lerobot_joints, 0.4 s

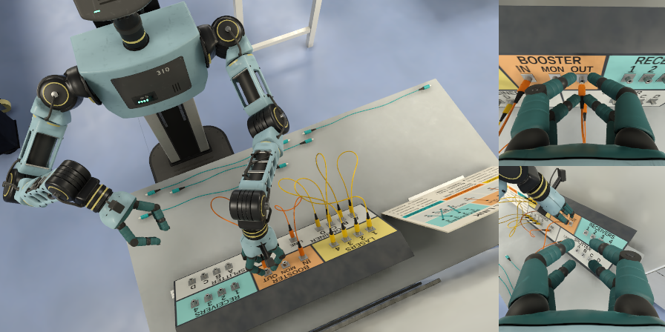R joints 50 45 -27 125 63 -73 107, 526 -107 299, 66 56 -50, 65 -76 0, 19, tips 19 -17 131, 19 18 131, -19 18 131, -19 -18 131. L joints 68 7 -39 67 30 -96 122, 668 101 178, 46 -1 -89, -1 -100 1, 14, tips 19 15 131, 19 -15 131, -19 -10 129, -19 10 130. Torso joints 639. Base. Camera 768 46 1075, -37 12 -92, 38 93 -3
{"right_j1.pos": 49.5, "right_j2.pos": 45.3, "right_j3.pos": -26.7, "right_j4.pos": 125.3, "right_j5.pos": 63.1, "right_j6.pos": -72.8, "right_j7.pos": 106.8, "right_grip.pos": 17, "right_thumb_x.pos": 18.6, "right_thumb_y.pos": -17.4, "right_thumb_z.pos": 131.0, "right_index_x.pos": 18.6, "right_index_y.pos": 17.9, "right_index_z.pos": 130.9, "right_middle_x.pos": -18.6, "right_middle_y.pos": 17.5, "right_middle_z.pos": 130.7, "right_ring_x.pos": -18.6, "right_ring_y.pos": -17.5, "right_ring_z.pos": 130.7, "left_j1.pos": 67.7, "left_j2.pos": 7.4, "left_j3.pos": -38.9, "left_j4.pos": 67.3, "left_j5.pos": 29.6, "left_j6.pos": -96.0, "left_j7.pos": 121.7, "left_grip.pos": 13, "left_thumb_x.pos": 18.6, "left_thumb_y.pos": 15.2, "left_thumb_z.pos": 130.9, "left_index_x.pos": 18.6, "left_index_y.pos": -15.0, "left_index_z.pos": 130.9, "left_middle_x.pos": -18.6, "left_middle_y.pos": -9.5, "left_middle_z.pos": 129.3, "left_ring_x.pos": -18.6, "left_ring_y.pos": 10.2, "left_ring_z.pos": 129.5, "t1.pos": 639.0, "forward.pos": 0.0, "left.pos": 0.0, "turn_left.pos": 0.0}

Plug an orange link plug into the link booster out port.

{"right_j1.pos": 49.6, "right_j2.pos": 45.1, "right_j3.pos": -27.0, "right_j4.pos": 124.7, "right_j5.pos": 63.1, "right_j6.pos": -72.7, "right_j7.pos": 106.4, "right_grip.pos": 17, "right_thumb_x.pos": 18.6, "right_thumb_y.pos": -17.0, "right_thumb_z.pos": 130.9, "right_index_x.pos": 18.6, "right_index_y.pos": 17.9, "right_index_z.pos": 130.9, "right_middle_x.pos": -18.6, "right_middle_y.pos": 17.4, "right_middle_z.pos": 130.6, "right_ring_x.pos": -18.6, "right_ring_y.pos": -17.3, "right_ring_z.pos": 130.7, "left_j1.pos": 68.5, "left_j2.pos": 5.9, "left_j3.pos": -39.1, "left_j4.pos": 61.8, "left_j5.pos": 29.1, "left_j6.pos": -92.1, "left_j7.pos": 120.0, "left_grip.pos": 12, "left_thumb_x.pos": 18.6, "left_thumb_y.pos": 14.9, "left_thumb_z.pos": 130.9, "left_index_x.pos": 18.6, "left_index_y.pos": -15.2, "left_index_z.pos": 130.9, "left_middle_x.pos": -19.6, "left_middle_y.pos": -2.3, "left_middle_z.pos": 125.5, "left_ring_x.pos": -20.6, "left_ring_y.pos": 3.2, "left_ring_z.pos": 126.6, "t1.pos": 638.9, "forward.pos": -0.1, "left.pos": 0.2, "turn_left.pos": 0.0}
